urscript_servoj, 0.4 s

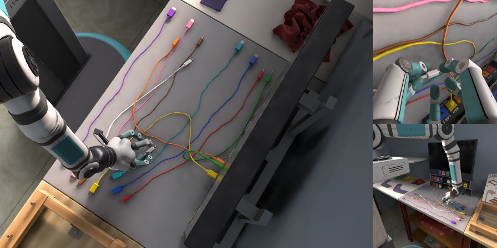R joints 35 80 88 -109 -40 55, 530 -145 36, 32 52 -79, 84 24 49, 37, tips 0 -26 146, 25 -8 146, 16 22 146, -15 21 146, -29 -10 148. Torso joints 915. Base. Camera 748 -244 1274, -11 19 -98, 85 53 1
servoj([0.6185, 1.4026, 1.5288, -1.8980, -0.7029, 0.9580])
rq_move(196)
set_thumb([0.000, -0.026, 0.146])
set_index([0.025, -0.008, 0.146])
set_middle([0.016, 0.022, 0.146])
set_ring([-0.015, 0.021, 0.146])
set_little([-0.029, -0.010, 0.148])
set_torso([0.915])
set_base([0.000, 0.000, 0.0000])

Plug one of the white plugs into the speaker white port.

servoj([0.6117, 1.3892, 1.4963, -2.0125, -0.7345, 1.0161])
rq_move(195)
set_ring([-0.016, 0.022, 0.146])
set_little([-0.025, -0.009, 0.147])
